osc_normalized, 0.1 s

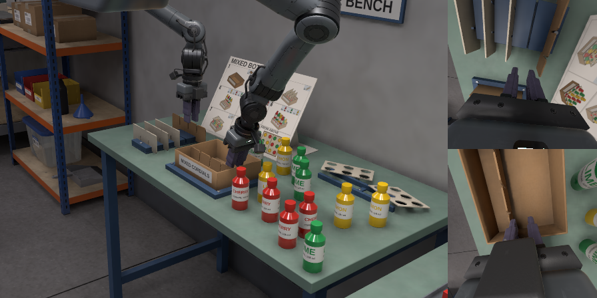R 345 -58 67, 0 34 -94, 100 0 0, 24. L 409 259 110, -3 0 -100, 100 0 -3, 21. Base. Camera -601 -1205 704, 58 73 -37, 79 -61 3

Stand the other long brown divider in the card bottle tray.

[0.000, 0.000, 0.000, 0.000, 0.000, 0.000, 0.49, 0.055, 0.135, 0.006, 0.000, 0.000, 0.000, 0.56, 0.000, 0.000, 0.000]
